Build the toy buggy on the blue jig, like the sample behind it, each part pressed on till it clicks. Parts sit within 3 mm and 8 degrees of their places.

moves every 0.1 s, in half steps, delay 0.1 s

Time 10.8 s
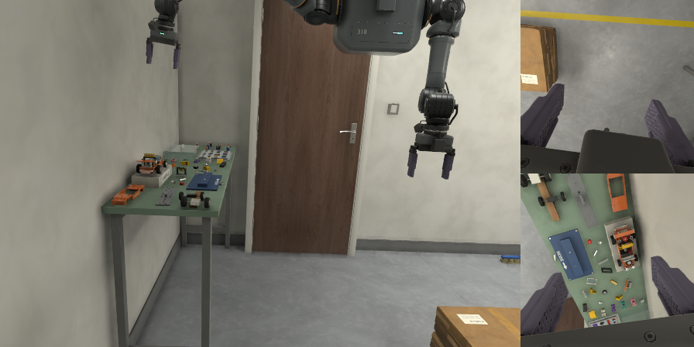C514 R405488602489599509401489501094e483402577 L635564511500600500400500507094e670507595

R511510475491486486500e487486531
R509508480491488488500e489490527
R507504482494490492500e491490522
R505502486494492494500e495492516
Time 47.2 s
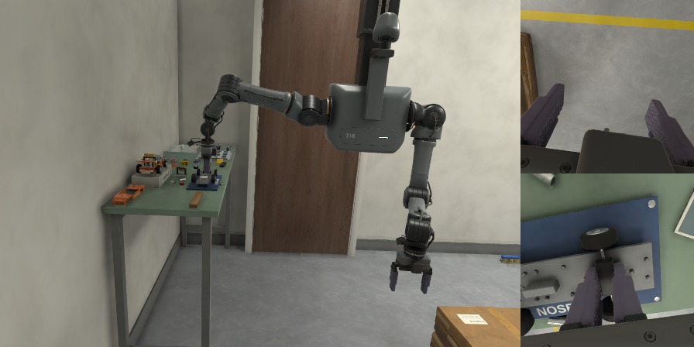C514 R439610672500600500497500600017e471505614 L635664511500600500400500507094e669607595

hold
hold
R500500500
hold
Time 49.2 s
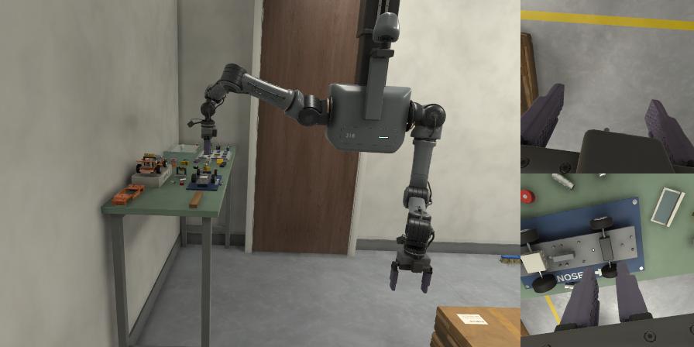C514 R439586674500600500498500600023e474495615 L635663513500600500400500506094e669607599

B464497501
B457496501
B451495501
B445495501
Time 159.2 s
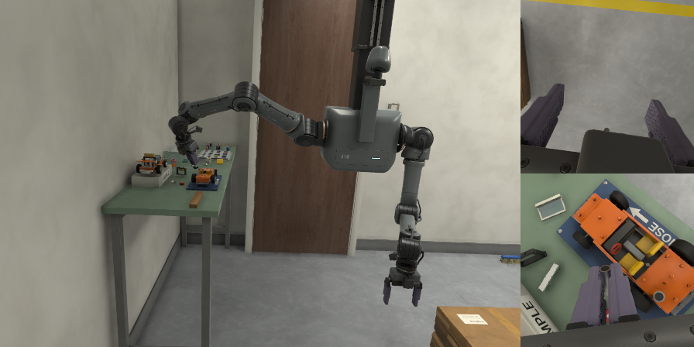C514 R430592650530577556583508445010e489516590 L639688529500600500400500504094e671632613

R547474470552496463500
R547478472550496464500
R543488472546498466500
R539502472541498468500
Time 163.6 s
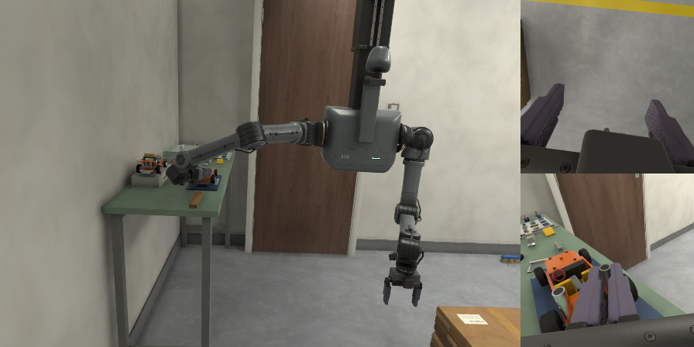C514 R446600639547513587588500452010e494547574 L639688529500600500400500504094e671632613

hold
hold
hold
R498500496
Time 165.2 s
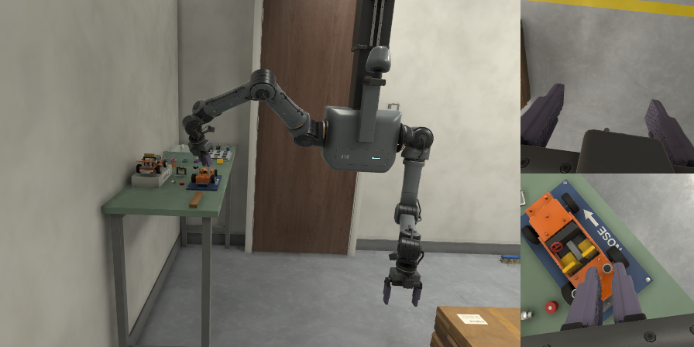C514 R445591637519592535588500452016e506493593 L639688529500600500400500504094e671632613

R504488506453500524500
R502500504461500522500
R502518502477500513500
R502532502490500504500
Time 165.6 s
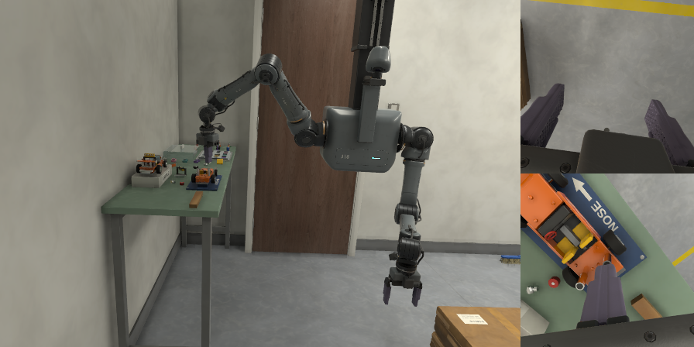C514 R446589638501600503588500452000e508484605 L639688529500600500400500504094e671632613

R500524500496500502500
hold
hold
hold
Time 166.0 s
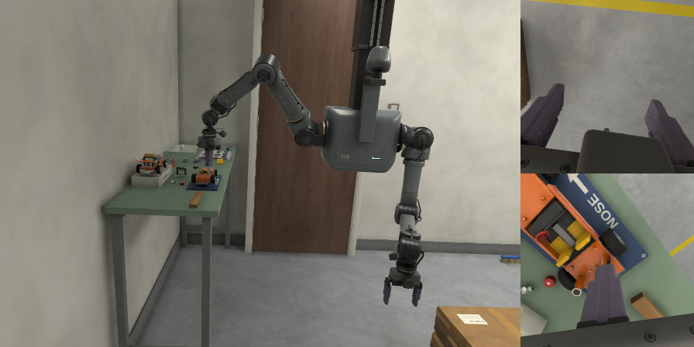C514 R446593638500600500588500452000e506485606 L639688529500600500400500504094e671632613

R500506502
R500512502
R500512500
R498510500
R500508500
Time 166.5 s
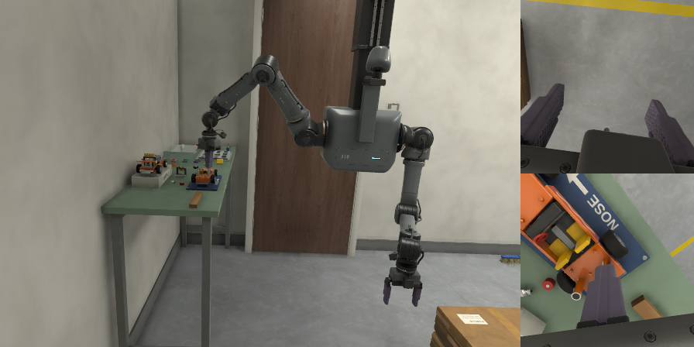C514 R446595638500600500588500452000e505486606 L639688529500600500400500504094e671632613

R500508500
hold
hold
hold
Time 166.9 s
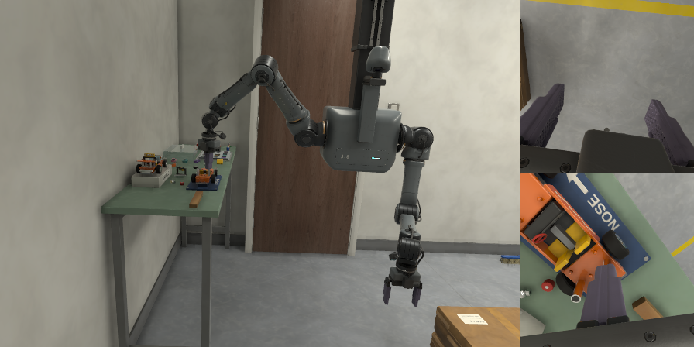C514 R446596638500600500588500452000e505486605 L639688529500600500400500504094e671632613

R502512500500500498500
R504522502
R506528502
R510534502
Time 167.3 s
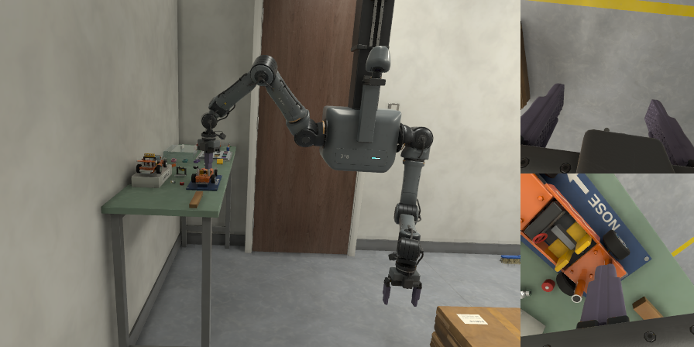C514 R445596639500600500588500452000e504486605 L638689529500600500400500504094e671632613

R510536500
R512536499
hold
hold
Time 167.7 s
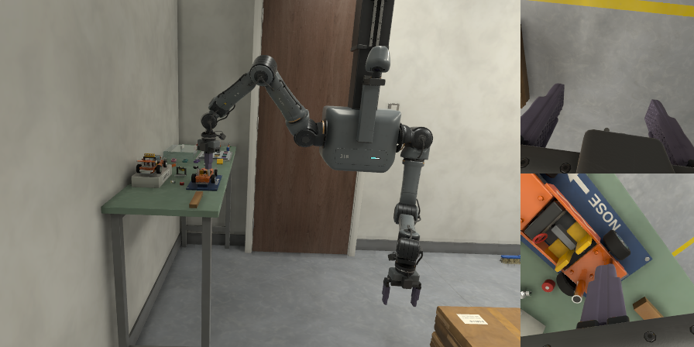C514 R446597639500600500588500452000e504487605 L638689529500600500400500504094e671632613

R508526500
R506516500
R504508500500500500500
R500502500500500502500
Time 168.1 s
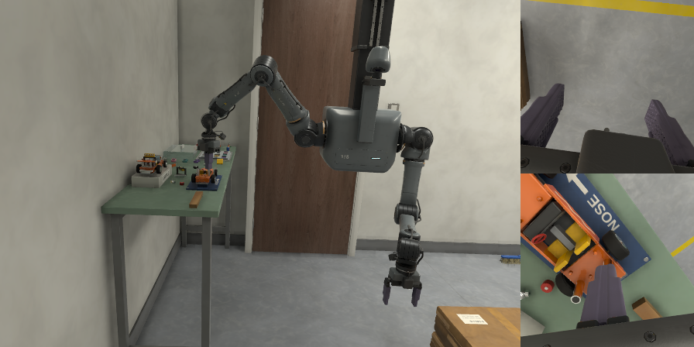C514 R446597638501600500588499452000e504487606 L639689529500600500400500504094e671633613

hold
R498498502
R498484500
R500466500
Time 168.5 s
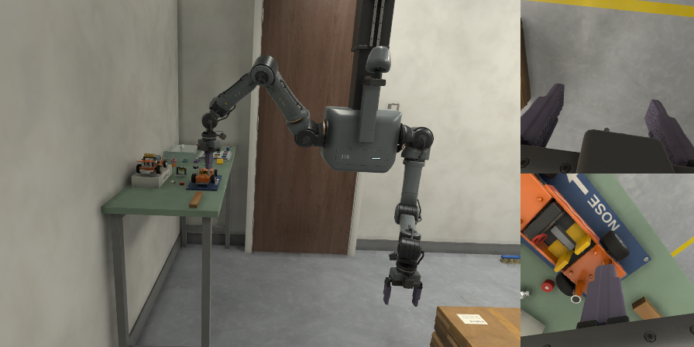C514 R446595639500600500588500452000e505486606 L639688529500600500400500504094e671632613

R500454500
R500454500
R500472500
R500490500
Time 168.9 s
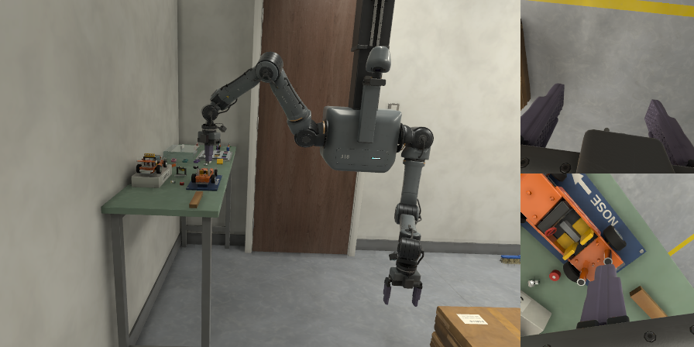C514 R446586639500600500588500452000e510482606 L639688529500600500400500504094e671632613

hold
hold
B499500500
B495500500
B488499500
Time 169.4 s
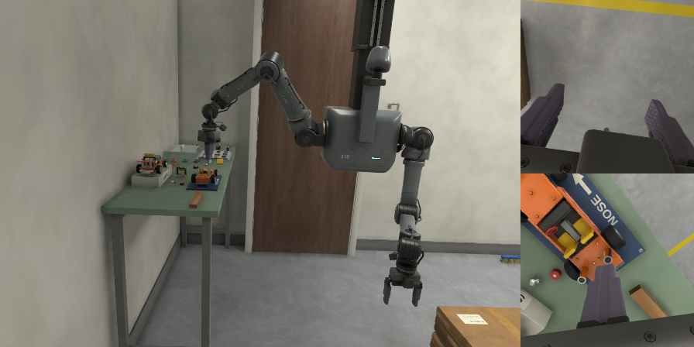C514 R446586639500600500588500452000e510482607 L639688529500600500400500504094e671632614

B480499500
B471498500
B463498500
B456497501
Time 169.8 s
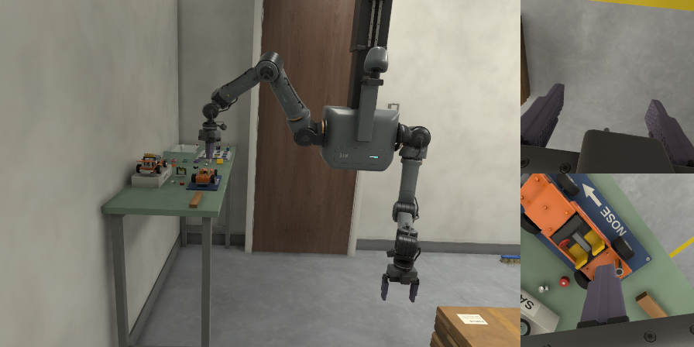C514 R446586649500600500588500452000e509482619 L639688539500600500400500504094e670632626

B450497501
B445497500
B440497500
B437496501
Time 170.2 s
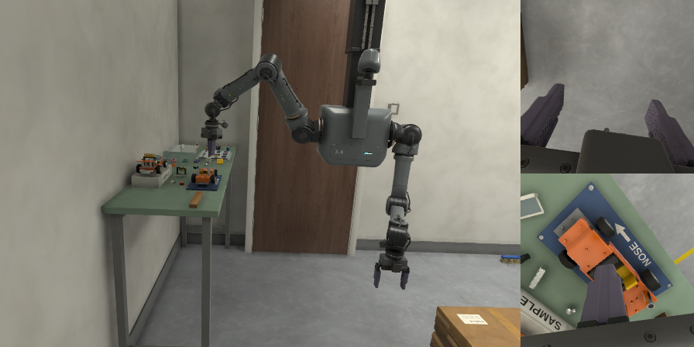C514 R445586672500600500588500452000e509482643 L638688562500600500400500503094e670632651

B434496501
B432496500
B431496500
B432496501
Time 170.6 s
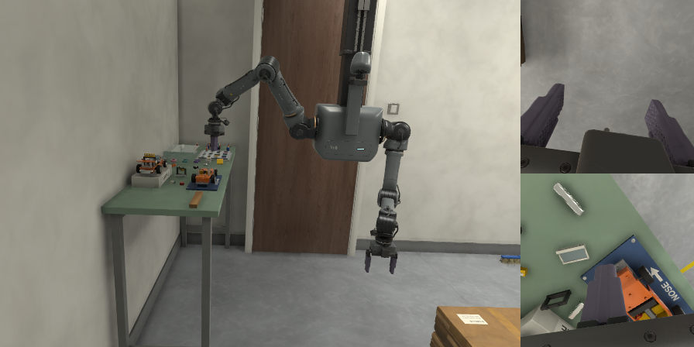C514 R444586702500600500588500452000e508482673 L638688592500600500400500503094e669632681

B434496501
B437496500
B440496500
B444497501
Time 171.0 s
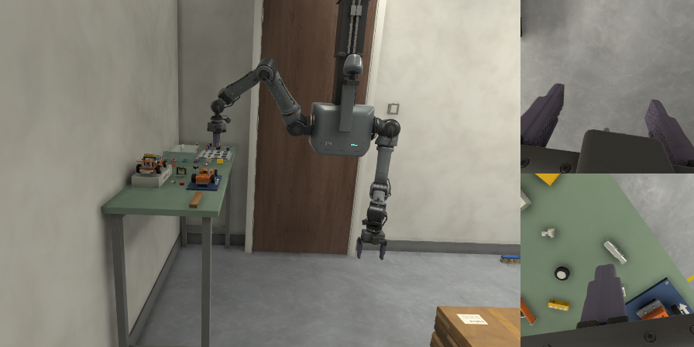C514 R443586731500600500588500452000e507482702 L637688622500600500400500503094e668632710

B450497501
B456497500
B463498500
B471498500
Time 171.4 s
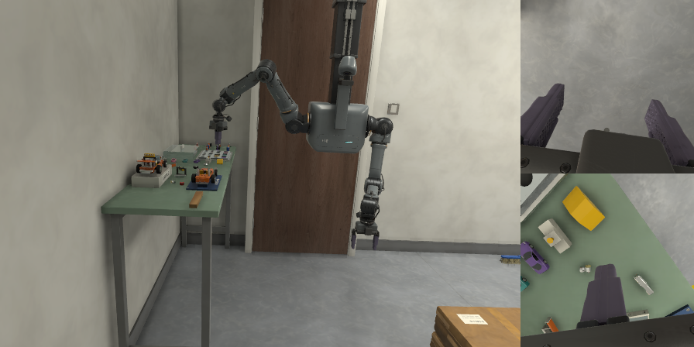C514 R443586753500600500588500453000e507482722 L636689644500600500400500503094e668632730

B479499500
B487499500
hold
hold
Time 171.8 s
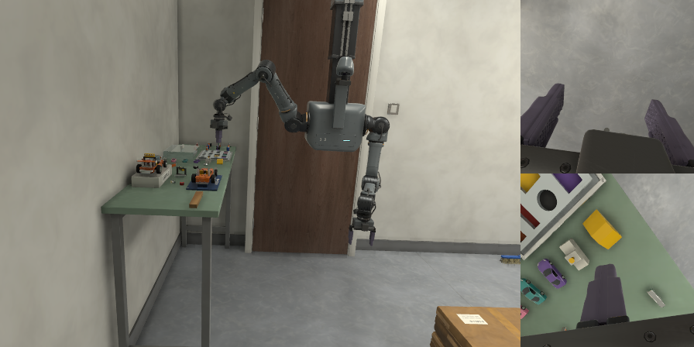C514 R443586761500600500588500453000e507482728 L636689652500600500400500503094e668632737

hold
hold
hold
hold
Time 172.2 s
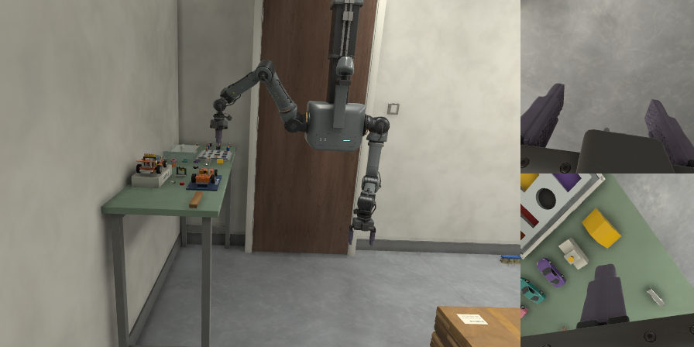C514 R443586760500600500588500453000e507482728 L636688651500600500400500503094e668632736

hold
hold
R502498490500486500500
R501496480500470500500
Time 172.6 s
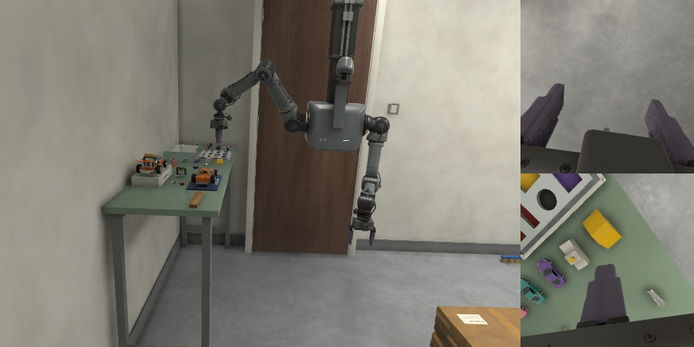C514 R443586760500600500589500454000e507482727 L636688651500600500400500503094e668632736

R500498468500456500500
R500504460500444500540
R502510456500438500540
R502512456500436500540
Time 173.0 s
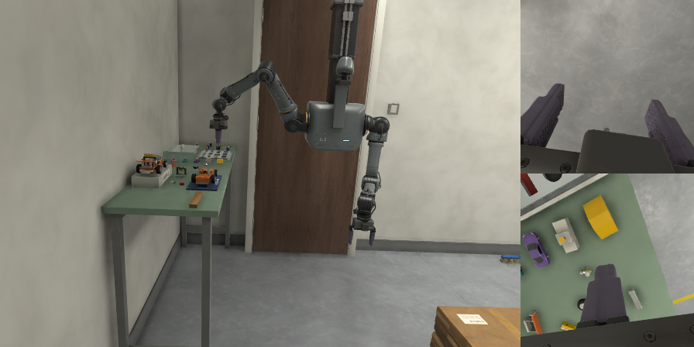C514 R443586752500600500599500489000e508485721 L636688651500600500400500503094e668632736

R502512454500434500540
R502512454500434500540
R502514454500434500540
R502514454500434500540
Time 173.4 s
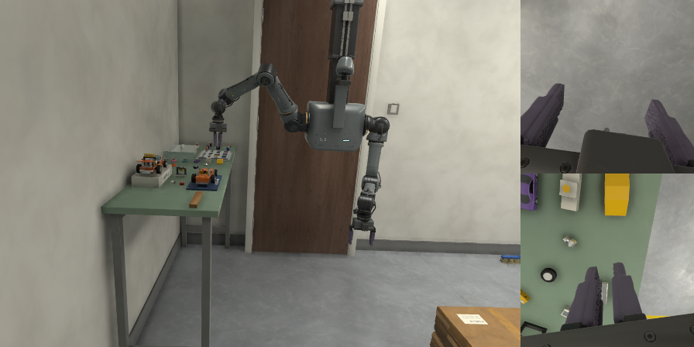C514 R443589742500600500592500539030e509489713 L636688651500600500400500503094e668632736

R502514454500434500530
R502514454500434500500
R504514454500434500500
R502516454498434500500
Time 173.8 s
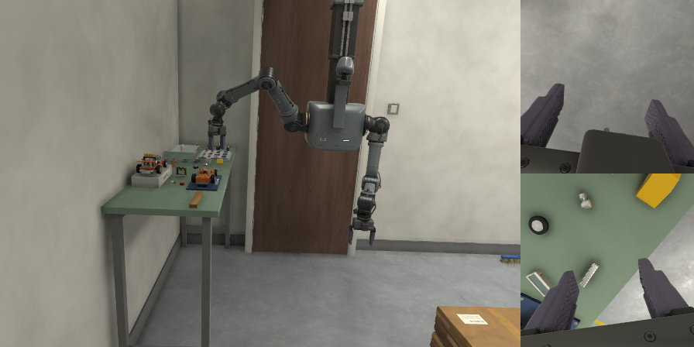C514 R443592732500600500560500580068e510494706 L636688651500600500400500503094e668632736

R502516456500436500500
R502518458500440500500
R500522462500446500500
R502528468500456498500
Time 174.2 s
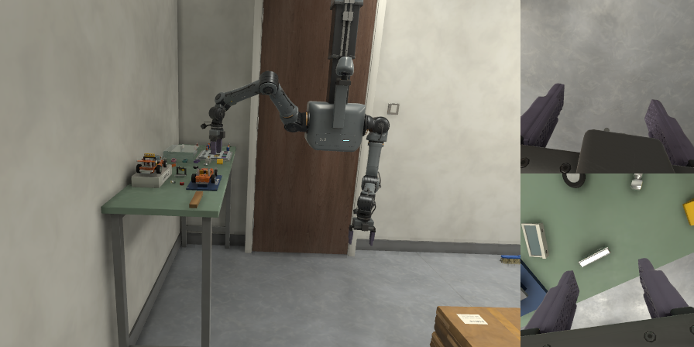C514 R444596722500600500516500599068e511500700 L636688651500600500400500503094e668632736

R501534480500472500500
R500538490498486500500
R500524496498494500500
hold
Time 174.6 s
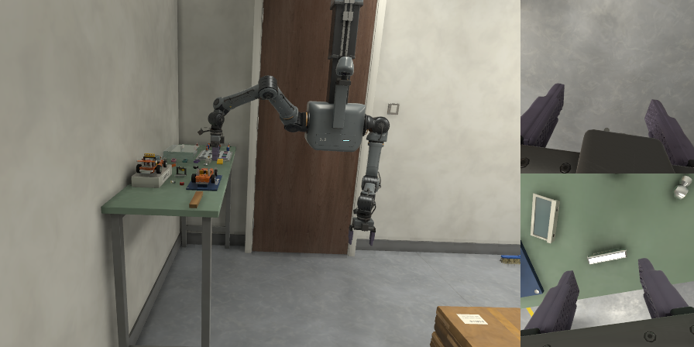C514 R444604718501600500497500600068e510504697 L636688651500600500400500503094e668632736

R500500500
hold
R500502500
R500516502
R500532502
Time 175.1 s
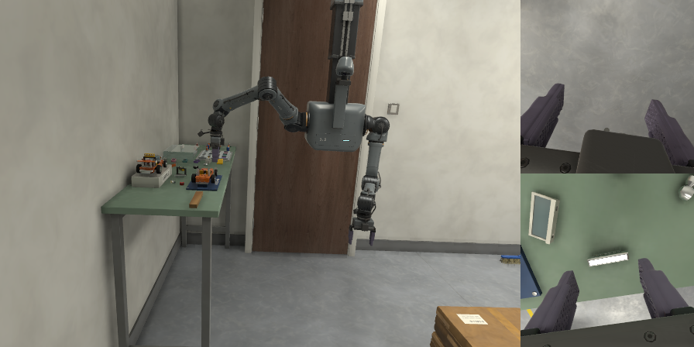C514 R444605718500600500497500600068e509505697 L636688651500600500400500503094e668632736

R500538500
R500538500
R500536500500498500500
R500530500
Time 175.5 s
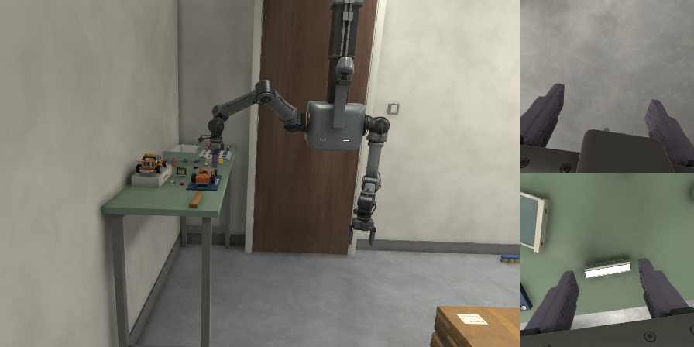C514 R444614718500600500496500600068e506509696 L636688651500600500400500503094e668632736

R500524500
R500516500
R500508500
hold
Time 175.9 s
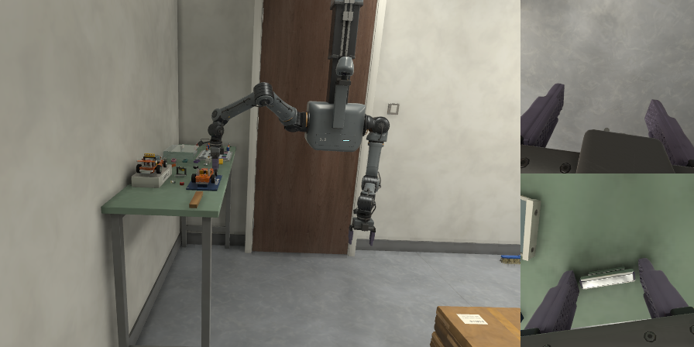C514 R444618718500600500496500600068e505512695 L636688652500600500400500503094e668632736

hold
R500500500500500500460
R500500500500500500460
R500500500500500500460
hold
R500500500500500500460
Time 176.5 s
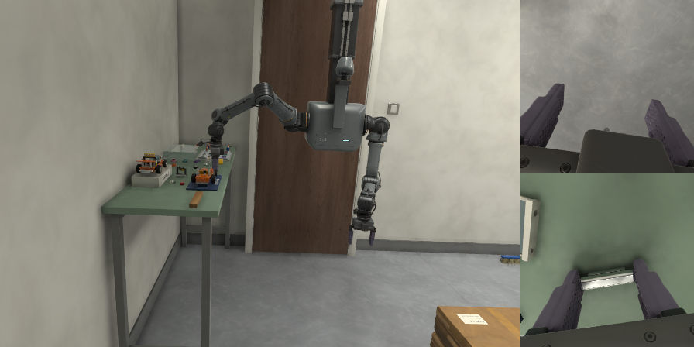C514 R444618718500600500496500600057e505512695 L636688651500600500400500503094e668632736

R502500500500500500490
R502500500500500500490
R500500500500500500490
hold
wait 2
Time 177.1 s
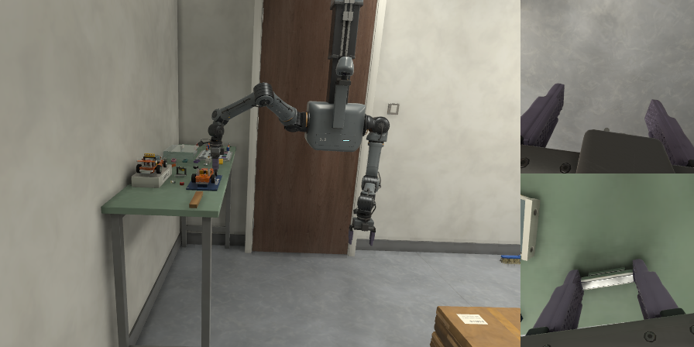C514 R444618718500600500496500600056e505512695 L636688652500600500400500503094e668632736

hold
R500482500
R500460498e514472507
R498440492500492500500
R497430484500480500500
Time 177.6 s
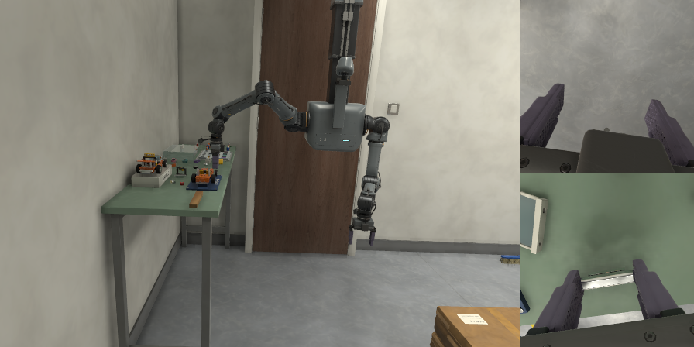C514 R444610717500600500494500600056e508507696 L636688652500600500400500503094e668632736

R497438470500462500500
R494456458502446500500
R494472452500440500500
R494484452500438500500
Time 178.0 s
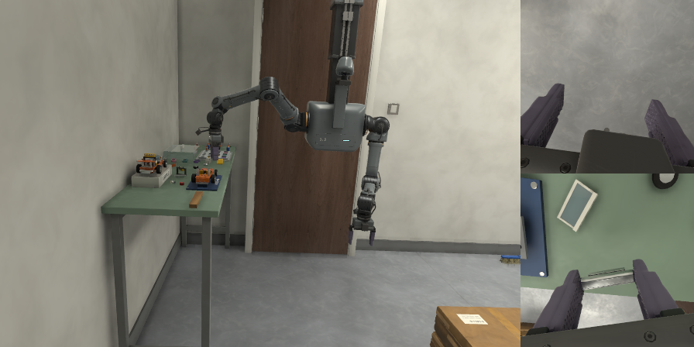C514 R442599709500600500458500591056e513505695 L636688651500600500400500503094e668632736

R494490452500438500500
R494492450500438500500
R494492450500440500500
R494490450500440498500e498506498
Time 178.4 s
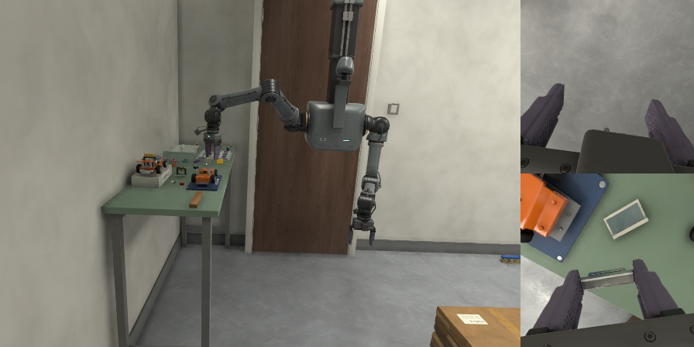C514 R441597698500600501421499561056e513508692 L636688651500600500400500503094e668632736

R494492452500438498500e496492508
R494496454498440500500e496496504
R494504456498444500500e496512494
R496516460500450500500e494522490
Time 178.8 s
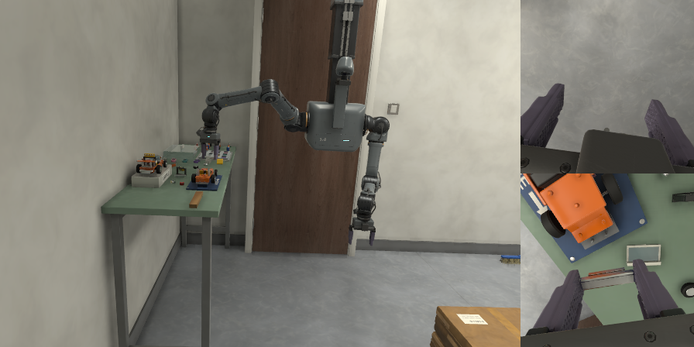C514 R439596688500600500402500519056e512509693 L636688652500600500400500503094e668632736

R496532468500462500500
R497544480500476500500
R498544492500488500500
R500536498
